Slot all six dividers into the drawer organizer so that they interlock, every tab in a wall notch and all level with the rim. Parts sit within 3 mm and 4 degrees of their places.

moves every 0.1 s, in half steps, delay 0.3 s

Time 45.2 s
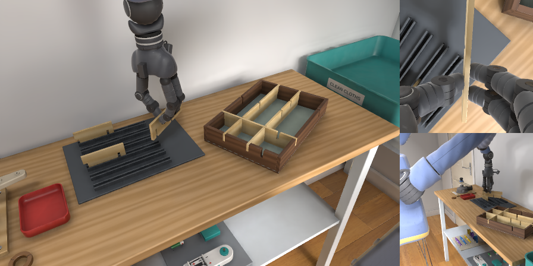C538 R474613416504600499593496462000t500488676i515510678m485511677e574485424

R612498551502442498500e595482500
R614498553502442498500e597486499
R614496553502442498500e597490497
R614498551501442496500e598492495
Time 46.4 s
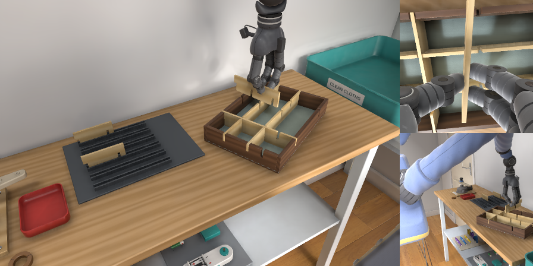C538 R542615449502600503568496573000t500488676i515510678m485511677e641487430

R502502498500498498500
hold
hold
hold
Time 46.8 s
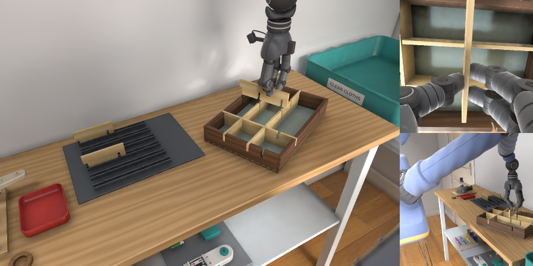C538 R547618452502600504560495580000t500488676i515510678m485511677e646492432

R498500498500502500500
R498506500
R498508500500502500500
R500508498
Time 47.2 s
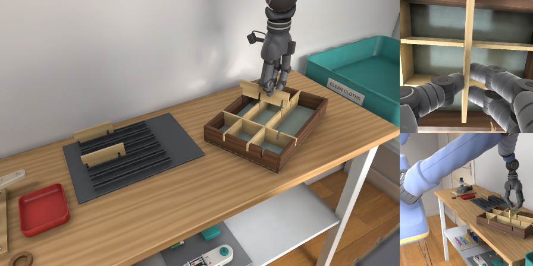C538 R548618452503600504559495580000t500488676i515510678m485511677e646492432

R501508496
R499508496
R498508498
R498508498
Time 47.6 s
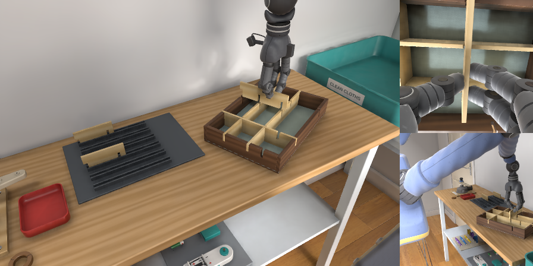C538 R548621452503600503560495580000t500488676i515510678m485511677e645493433

R498510498
R498512498e505524511
R500512498e506528513
R501512496e506526513
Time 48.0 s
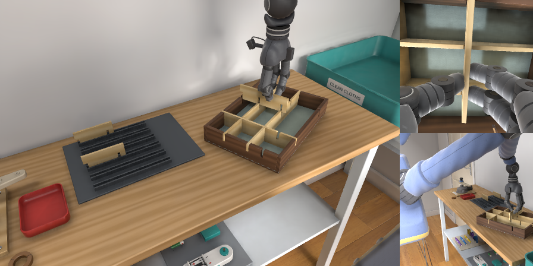C538 R548623452503600504560495580000t500488676i515510678m485511677e645494434

R501512496e505524511
R499512496e505524511
R499512496e503522510
R500514498
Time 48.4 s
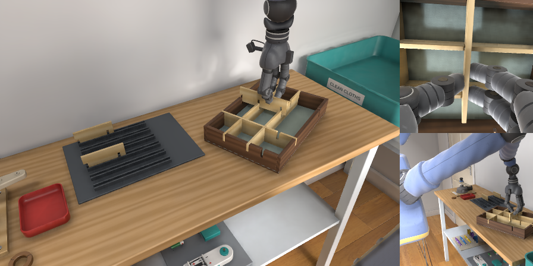C538 R548625452503600504560495580000t500488676i515510678m485511677e645498435

R500514498
R499512496
R499514496
R498518498
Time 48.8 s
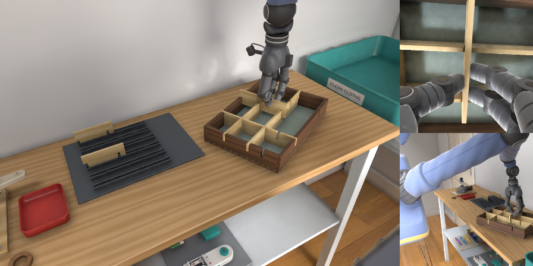C538 R548628452503600504560495580000t500488676i515510678m485511677e646501437

R498518498
R500514498
R498512498
R498512498
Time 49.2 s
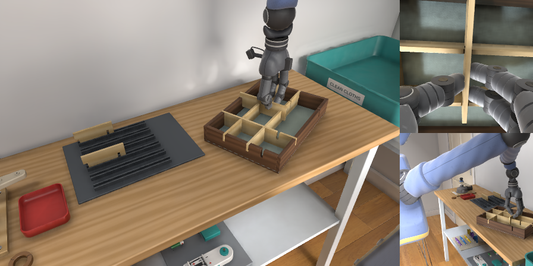C538 R548630452503600504560495580000t500489675i515511678m485511677e645503438

R498512498
R498512498t500520490i500481491m500484493
R498510498
hold
